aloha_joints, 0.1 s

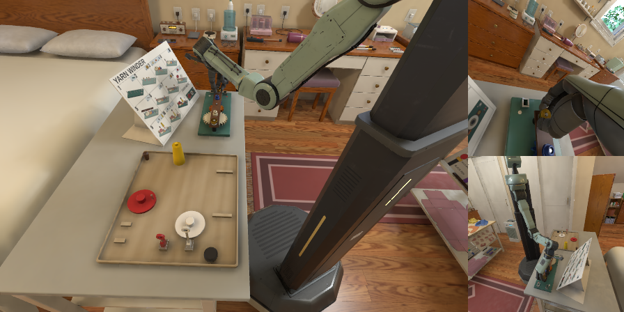R joints -22 26 79 -37 -96 74, 675 110 75, 1 0 -100, 52 -86 0, 17, tips 20 38 148, 31 72 149, 7 76 149, -14 51 67. Torso joints 633. Base. Camera -282 526 630, 62 -35 -70, -45 -89 5
[-0.378, 0.456, 1.385, -0.640, -1.682, 1.283, 0.15, 0.020, 0.038, 0.148, 0.031, 0.072, 0.149, 0.007, 0.076, 0.149, -0.014, 0.051, 0.067, 0.633, 0.000, 0.000, 0.000]

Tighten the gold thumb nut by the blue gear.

[-0.386, 0.582, 1.176, -0.658, -1.830, 1.604, 0.02, 0.021, 0.053, 0.144, 0.030, 0.065, 0.147, 0.007, 0.068, 0.147, -0.014, 0.051, 0.067, 0.633, 0.000, 0.000, 0.000]
